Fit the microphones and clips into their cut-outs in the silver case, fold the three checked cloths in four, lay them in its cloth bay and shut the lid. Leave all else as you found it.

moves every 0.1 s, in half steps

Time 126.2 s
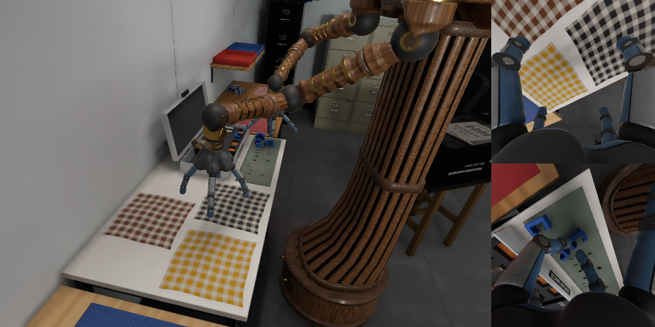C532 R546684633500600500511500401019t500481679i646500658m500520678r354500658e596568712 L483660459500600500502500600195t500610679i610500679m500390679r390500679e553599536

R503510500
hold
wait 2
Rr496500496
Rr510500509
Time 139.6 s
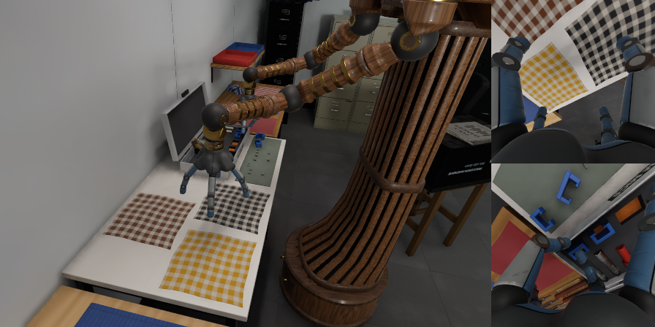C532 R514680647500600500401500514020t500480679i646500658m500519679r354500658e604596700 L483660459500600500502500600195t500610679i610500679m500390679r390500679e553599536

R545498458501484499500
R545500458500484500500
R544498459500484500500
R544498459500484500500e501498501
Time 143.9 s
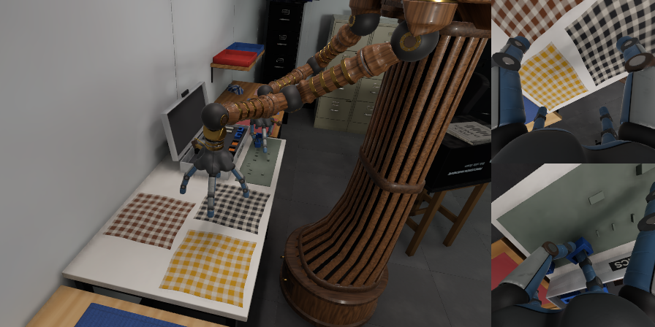C532 R533697630500600500401500488005t500494678i646500658m500518683r354500658e609602697 L483660459500600500502500600195t500610679i610500679m500390679r390500679e553599536

R503498497
R503492497
R501482499
R501470499
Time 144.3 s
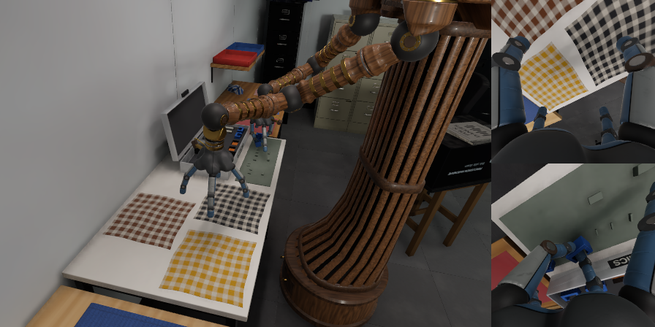C532 R533694630500600500401500488005t500494677i646500658m500518683r354500658e609602697 L483660459500600500502500600195t500610679i610500679m500390679r390500679e553599536

R501460499
R501450499500504500500
R499442499500508500500
R492440494500510500500e481486504
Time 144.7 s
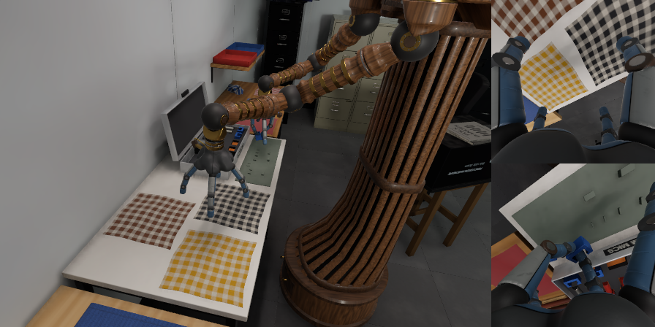C532 R532683630500600500400500492005t500494677i646500658m500518683r354500658e609600699 L483660459500600500502500600195t500610679i610500679m500390679r390500679e553599536

R482446489500512500500
R465464483501512499500
R453480479501512499500
R447490476500512500500
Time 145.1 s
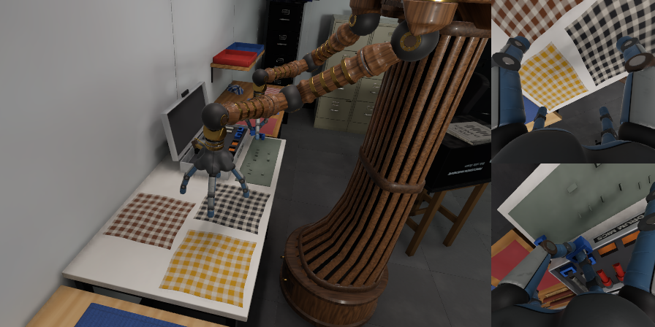C532 R524676626500600500400500501005t500494677i646500658m500518683r354500658e602599697 L483661459500600500502500600195t500610679i610500679m500390679r390500679e553599536

R446496474500512500500
R447498476500512500500
R447498476500512503500e449504471
R446498477500514503500
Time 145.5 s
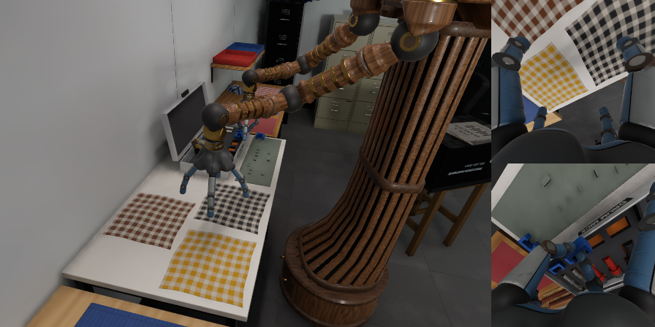C532 R511676621501600500401501511005t500494677i646500658m500518683r354500658e591601690 L483661459500600500502500600195t500610679i610500679m500390679r390500679e553599536

R446500477501514501500
R448510477501512501500
R457522480500510503500
R474532486500506503500
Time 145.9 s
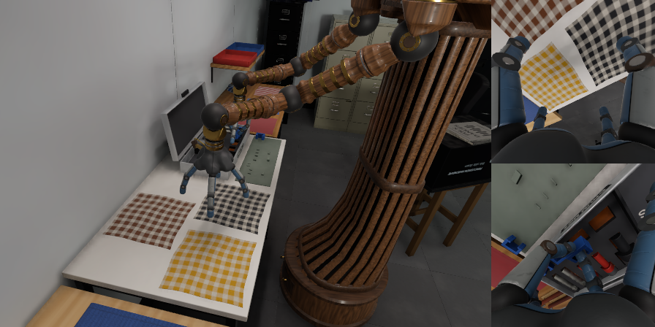C532 R500680617501600500402501520005t500494677i646500658m500518683r354500658e582603683 L483661459500600500502500600195t500610679i610500679m500390679r390500679e553599536

R490534493
R500528497500502503500e497504491
R501518499e499502496
hold
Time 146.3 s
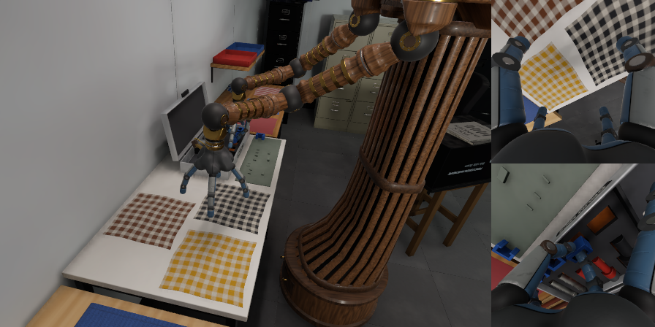C532 R499685617500600500402500521005t500494677i646500658m500518683r354500658e581604681 L483660459500600500502500600195t500610679i610500679m500390679r390500679e553599536

R503500497
R503498497
hold
hold
R503498497501498501500
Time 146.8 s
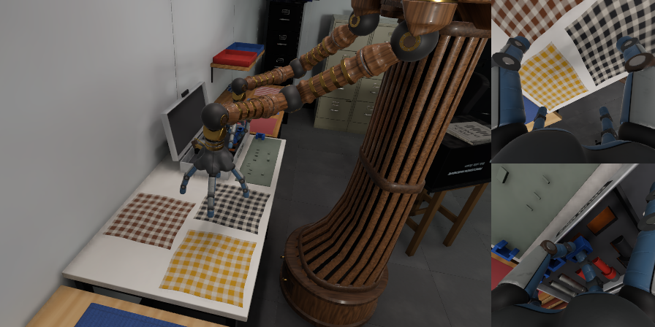C532 R499686616500600500402500521005t500494677i646500658m500518683r354500658e581605681 L483660459500600500502500600195t500610679i610500679m500390679r390500679e553599536

R504498499501498504500
R506500497501500507500
R509500497503500509500
R509500497504498510500
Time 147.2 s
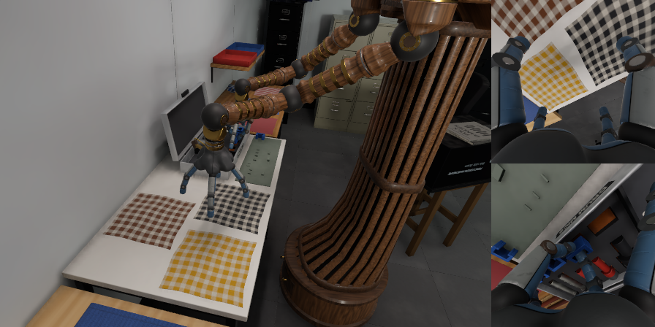C532 R500686616495600501402494520005t500494677i646500658m500518683r354500658e584605681 L483660459500600500502500600195t500610679i610500679m500390679r390500679e553599536

R509500497504498513500
R510502496504498513500
R509502497504498513500
R506504497
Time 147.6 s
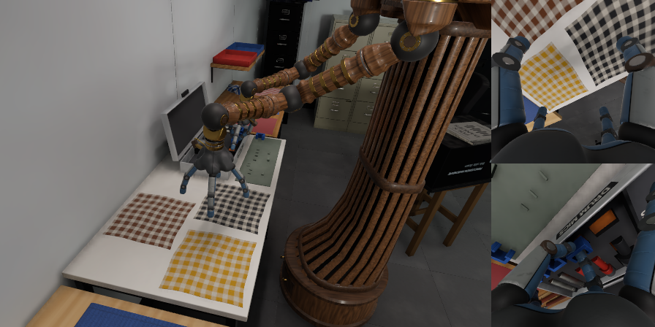C532 R501687616485599504403485518005t500494677i646500658m500518683r354500658e588607683 L483660459500600500502500600195t500610679i610500679m500390679r390500679e553599536

R501504499
R501506499
R503506497
R503504497
